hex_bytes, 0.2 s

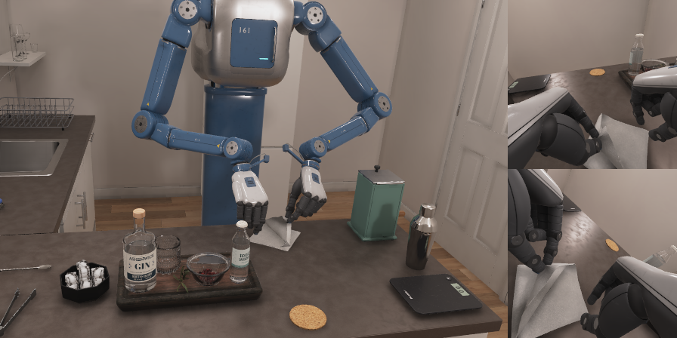R 49 746 1405, 0 100 0, 42 0 -91, 8, tips 21 45 176, 22 87 178, 9 62 105, -14 57 93, -31 55 84. L 180 725 1455, -44 88 -17, -38 -1 93, 0, tips 22 -57 176, 24 -78 177, 9 -63 92, -15 -60 82, -31 -58 74. Camera 797, 2 35 94, 100 -7 0

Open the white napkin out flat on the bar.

8948388DA8008007FFF0C8008008008008008008008008008008008008008008007FA8017FD800800800FFF800800800800800800800800800800800800800800800
